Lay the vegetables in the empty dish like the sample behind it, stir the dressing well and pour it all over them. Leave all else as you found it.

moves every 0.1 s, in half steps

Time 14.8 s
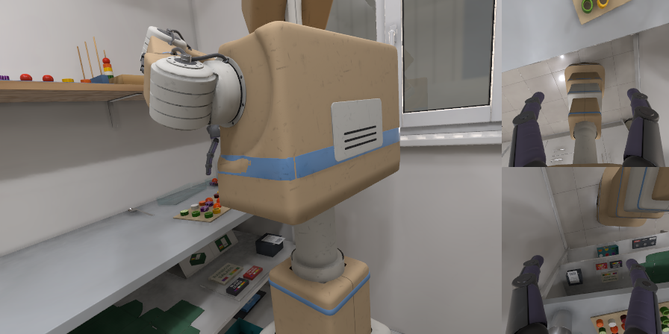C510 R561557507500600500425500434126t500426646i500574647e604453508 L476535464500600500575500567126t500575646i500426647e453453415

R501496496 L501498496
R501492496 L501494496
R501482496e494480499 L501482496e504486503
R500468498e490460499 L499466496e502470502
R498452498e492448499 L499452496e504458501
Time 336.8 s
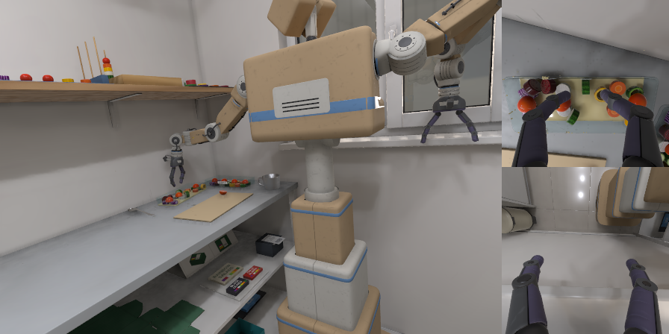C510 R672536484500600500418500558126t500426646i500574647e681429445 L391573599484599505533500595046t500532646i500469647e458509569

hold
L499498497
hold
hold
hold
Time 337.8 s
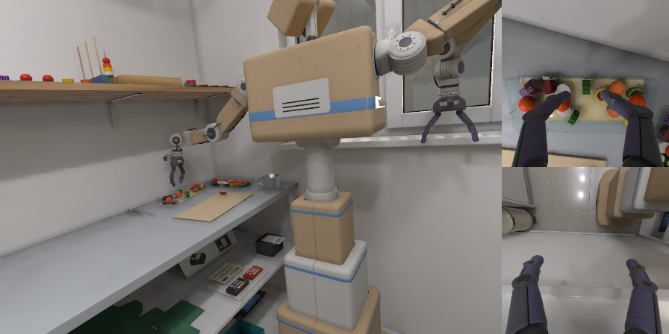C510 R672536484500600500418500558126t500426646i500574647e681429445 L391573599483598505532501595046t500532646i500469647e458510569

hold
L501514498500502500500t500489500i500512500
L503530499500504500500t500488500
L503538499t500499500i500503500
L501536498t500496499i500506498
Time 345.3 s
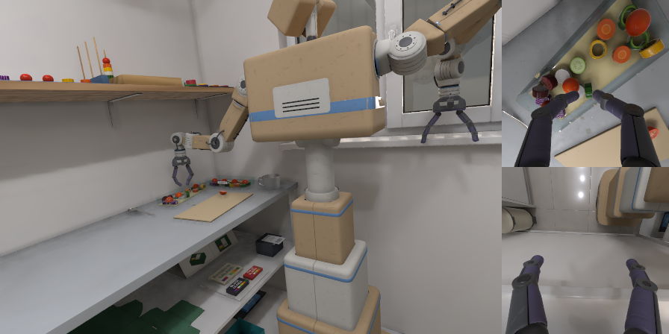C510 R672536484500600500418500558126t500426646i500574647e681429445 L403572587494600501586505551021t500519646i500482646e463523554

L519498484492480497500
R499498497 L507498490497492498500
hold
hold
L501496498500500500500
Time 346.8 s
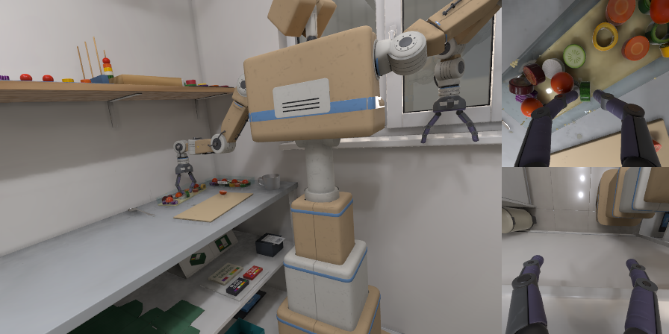C510 R672536484500600500418500558126t500426646i500574647e681429445 L405583586495600497582506557022t500520646i500481647e465523555

hold
hold
L501496498
hold
Lt500496500i500505500
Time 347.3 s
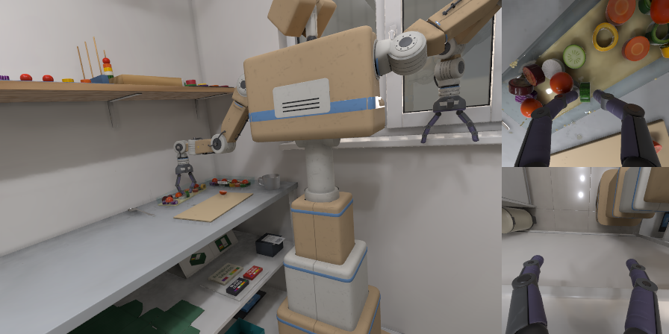C510 R672536484500600500418500558126t500426646i500574647e681429445 L405583586495600497582506557022t500520646i500481647e465523555

hold
Lt500496500i500505500
Lt500496501i500506500
Lt500498500i500501499
Lt500498499i500505498
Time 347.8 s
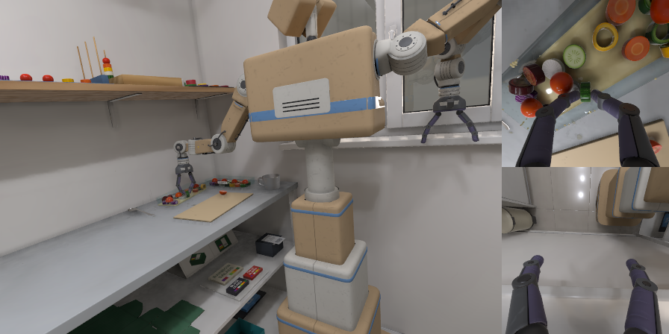C510 R672536484500600500418500558126t500426646i500574647e681429445 L405583586495600497582506557013t500515647i500486647e465523555

L501498498t500497498i500507497
L504492508500494500500t500496498
L509488518500488500500
L514490536500478500500
L517496546500470500500
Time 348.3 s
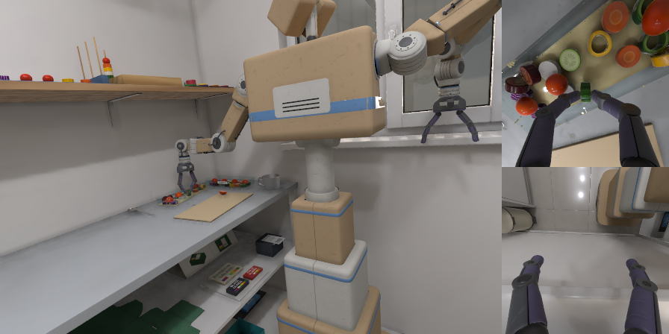C510 R672536484500600500418500558126t500426646i500574647e681429445 L407582590496600496576506564012t500515646i500487647e465522558

L514500539500474500500
L510504524500484500500
L504502512502492501500
hold
L501498498
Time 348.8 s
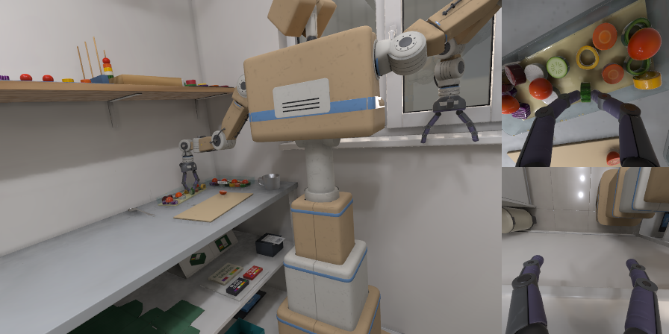C510 R672536484500600500418500558126t500426646i500574647e681429445 L409583597496600496567506574012t500515646i500487647e465520563

hold
hold
L501496498
Lt500497499i500505498
Lt500499500i500502500
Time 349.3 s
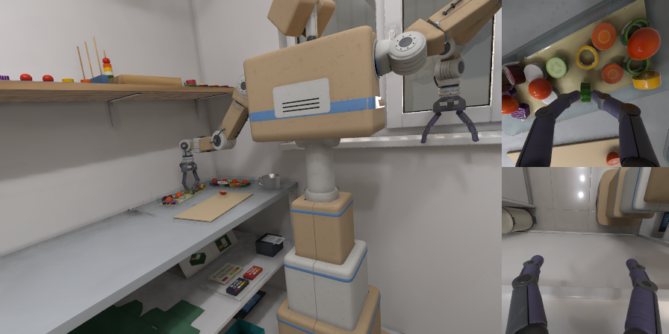C510 R672536484500600500418500558126t500426646i500574647e681429445 L409583597496600496567506574012t500515646i500487647e465520563

Lt500501500i500499500
Lt500503500i500497500
Lt500505500i500495500
Lt500506500i500493500
Lt500503500i500495500
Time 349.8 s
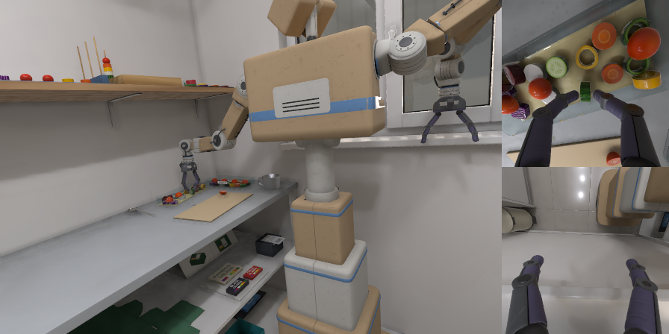C510 R672536484500600500418500558126t500426646i500574647e681429445 L409583597496600496567506574023t500521646i500482647e465520563

hold
L499496497
L497496493
L495496489
L492494487
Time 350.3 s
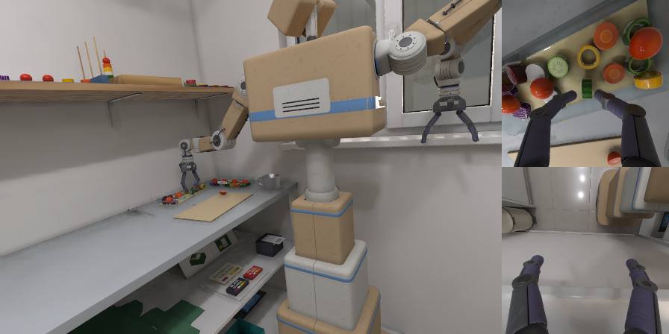C510 R672536484500600500418500558126t500426646i500574647e681429445 L408583596496600496567506574026t500522646i500479647e465520562

L490490486496500502500
L489488485
L489488485497500505500
L489490485498500503500
L489492485496500502500
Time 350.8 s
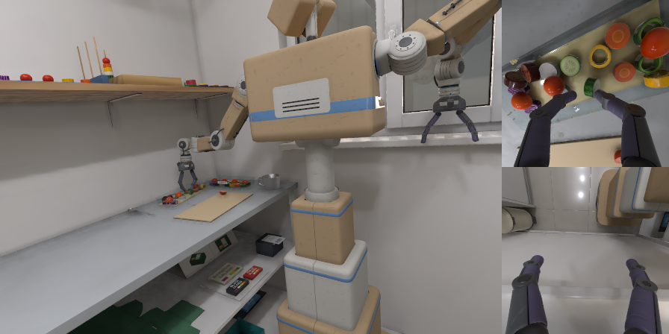C510 R672536484500600500418500558126t500426646i500574647e681429445 L406581593493600493567510574026t500522646i500479647e464520560

L492482487
L494468491499500502500
L497460493
L499460497
L501472498
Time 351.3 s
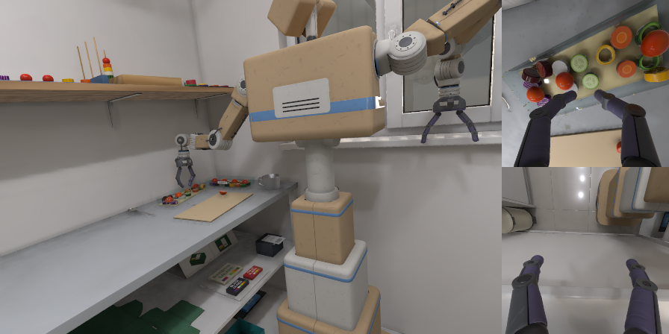C510 R672536484500600500418500558126t500426646i500574647e681429445 L404574591492599492567511574026t500522646i500479647e461519558

L501484498
L499494497
hold
hold
hold
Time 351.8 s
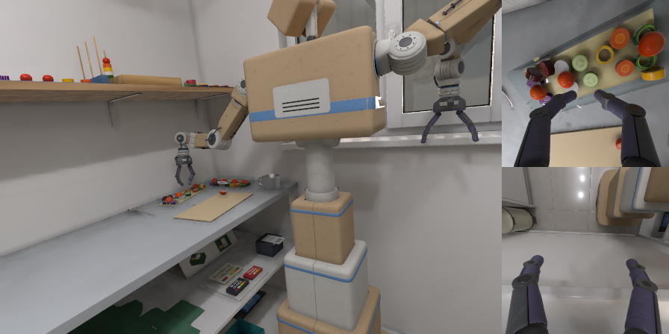C510 R672536484500600500418500558126t500426646i500574647e681429445 L404573591493599492567511574026t500522646i500479647e461519558

L491496489501488503500t500498500i500504499
L479496478503472507500t500496499i500507498
L462498467504454512500t500498499i500503499
L452498457504440515500t500500501i500499500
L445498452506434519500t500501501
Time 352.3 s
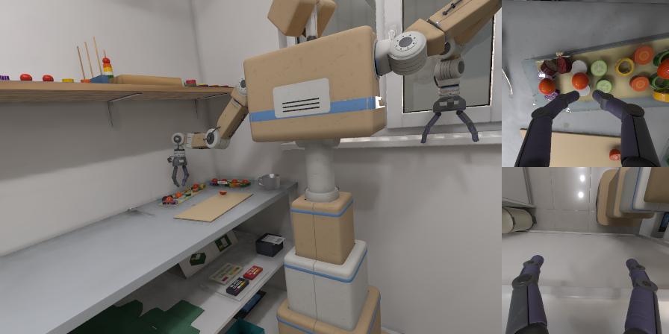C510 R672536484500600500418500558126t500426646i500574647e681429445 L397573585488599491541513590020t500519646i500483646e459517557

L444496451508432520500i500498501
L445498452508432520500
L449496455508436520500e486484503
L458498462507446517500
L471496472506464512500
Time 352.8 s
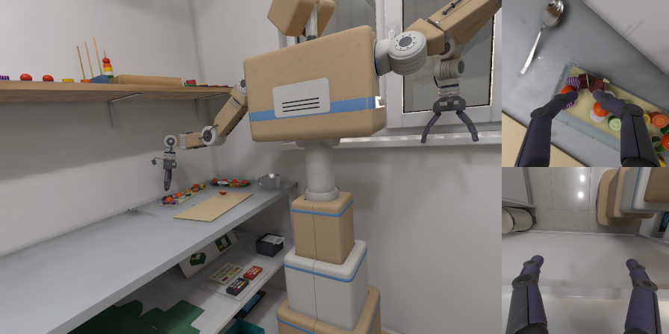C510 R672536484500600500418500558126t500426646i500574647e682429445 L383573574478597489484508598022t500520646i500481647e455513558

L484496484503482507500
hold
L499498497499498502500
hold
hold
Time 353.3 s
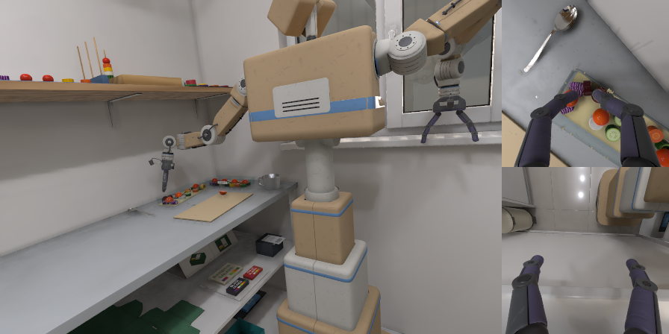C510 R672536484500600500418500558126t500426646i500574647e682429445 L381573573476596488475506597022t500520646i500481647e454512559

L499496497
L499498497
L501508498
L502520501
L502532501500498500500
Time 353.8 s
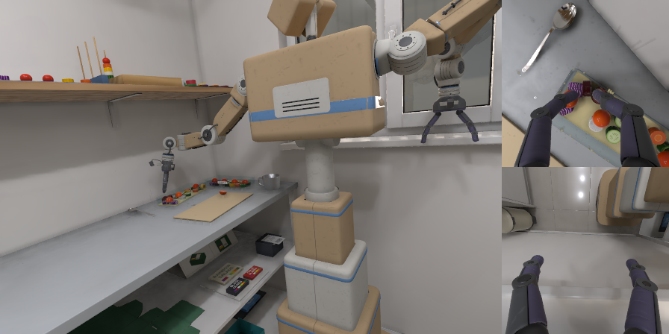C510 R672536484500600500418500558126t500426646i500574647e682429445 L381575573476596488475506597022t500520646i500481647e455512559

L502538501
L501534498
L499524497502500501500
L499512497
L502504497
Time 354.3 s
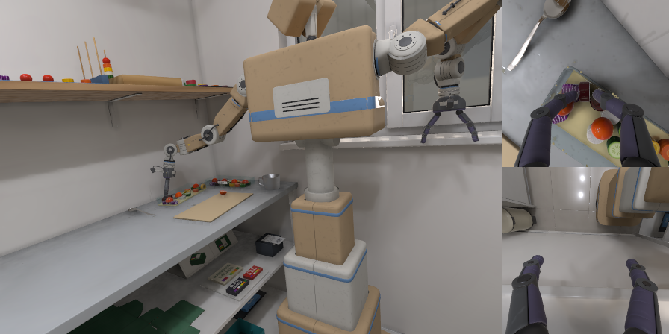C510 R672536484500600500418500558126t500426646i500574647e682429445 L381583573476596488474506596022t500520646i500481647e455512561

hold
hold
L499498497
hold
hold
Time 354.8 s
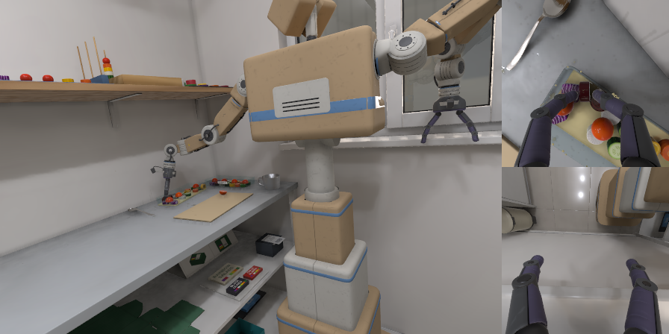C510 R672536484500600500418500558126t500426646i500574647e682429445 L381583573476596488474506596022t500520646i500481647e455512561

Lt500495500i500505500
hold
Lt500494500i500505500
Lt500495500i500505500
Lt500498499i500503499
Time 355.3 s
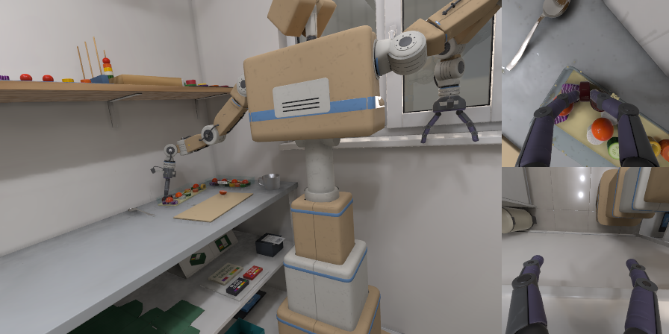C510 R672536484500600500418500558126t500426646i500574647e682429445 L381583573476596488474506596013t500514647i500484647e455512561

Lt500497498i500507497
L501494498
L501482498t500494498i500507497
L501472498501504498500i500507498
L502470497499520497500
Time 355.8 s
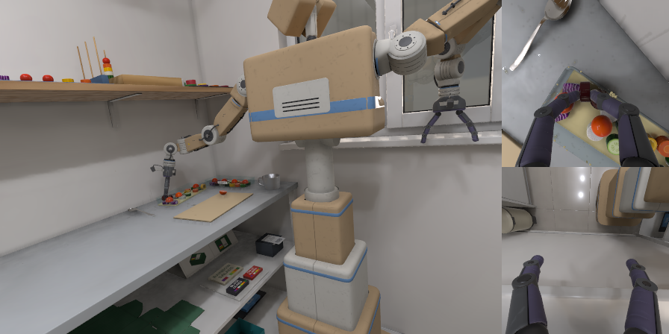C510 R672536484500600500418500558126t500426646i500574647e682429445 L381581573476596488475506597012t500514646i500486646e455512561

L506474495496538495500
L509482497493556493500
L509488497493566493500
L511494498494570491500
L509496497492570490500
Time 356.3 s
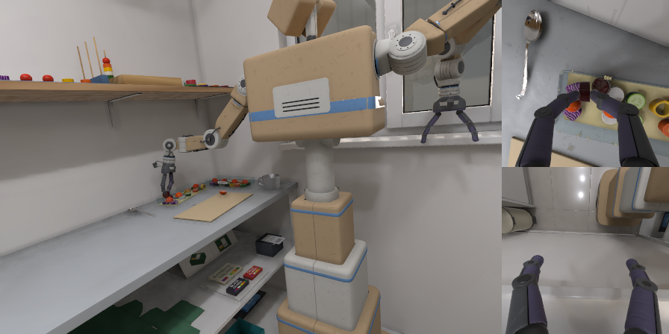C510 R672536484500600500418500558126t500426646i500574647e682429445 L384577573478597495524511596012t500514646i500485647e458518554

L509498497492572490500
L511498498494570491500
L511498498494572491500
L509496497494572491500
L508496498494572491500
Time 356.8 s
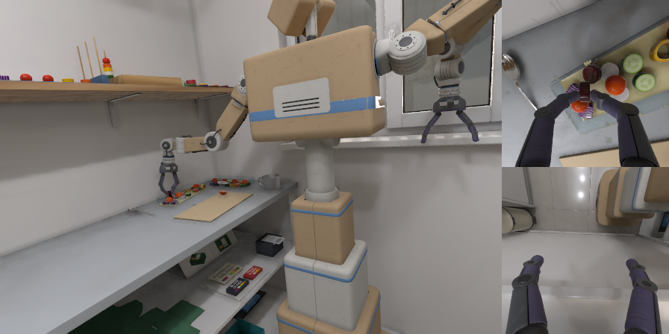C510 R672536484500600500418500558126t500426646i500574647e682429445 L386577574484599500578512561012t500514646i500485647e458520551

L510496500494572491500
L510498500492570490500
L510496500494570491500
L508496498496558492500
L507498497496542495500
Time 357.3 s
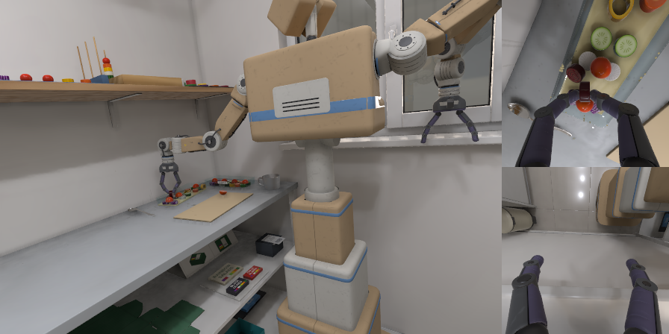C510 R672536484500600500418500558126t500426646i500574647e682429445 L389577574493600501600507504012t500514646i500485647e457519550

L504498498498524496500
L501496498499510497500
hold
hold
hold
